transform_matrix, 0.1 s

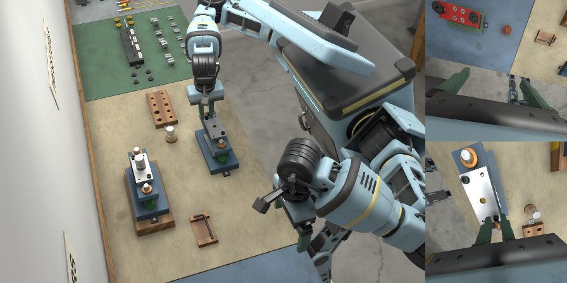R 394 -201 1019, 1 0 -100, 100 -7 1, 19. L 376 398 1204, 0 0 -100, 0 -100 0, 110. Base. Camera 679 897 2060, -18 -67 -72, -95 30 -4
right matrix: 0.066 0.998 0.008 0.394 0.998 -0.066 -0.005 -0.201 -0.004 0.009 -1.000 1.019; gripper: 0.019
left matrix: 1.000 0.001 -0.003 0.376 0.001 -1.000 -0.002 0.398 -0.003 0.002 -1.000 1.204; gripper: 0.110
base: 0.000 0.000 0.000

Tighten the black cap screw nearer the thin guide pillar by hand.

right matrix: -0.030 1.000 0.009 0.393 1.000 0.030 -0.003 -0.199 -0.004 0.009 -1.000 1.034
left matrix: 1.000 0.001 -0.002 0.376 0.001 -1.000 -0.002 0.398 -0.002 0.002 -1.000 1.204
